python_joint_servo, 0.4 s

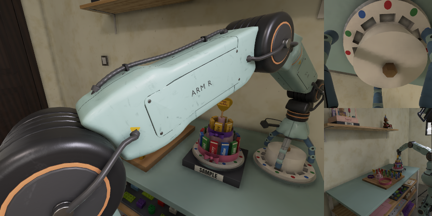R joints 25 59 55 2 62 -11, 599 -282 913, -1 0 -100, 97 -26 -1, 142, tips 0 -79 146, 73 42 145, -68 39 146. Torso joints 311. Base. Camera -73 -179 1286, 78 52 -34, 55 -83 0
arm.servo_j([0.434, 1.028, 0.953, 0.040, 1.087, -0.190])
arm.gripper.move(0.142)
arm.move_thumb(0.000, -0.079, 0.146)
arm.move_index(0.073, 0.042, 0.145)
arm.move_middle(-0.068, 0.039, 0.146)
torso.move(0.311)
base.move(0.000, 0.000, 0.000)

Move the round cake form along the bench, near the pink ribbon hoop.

arm.servo_j([0.427, 1.100, 0.809, 0.038, 1.159, -0.180])
arm.gripper.move(0.131)
arm.move_thumb(0.000, -0.074, 0.146)
arm.move_index(0.064, 0.036, 0.147)
arm.move_middle(-0.063, 0.037, 0.147)
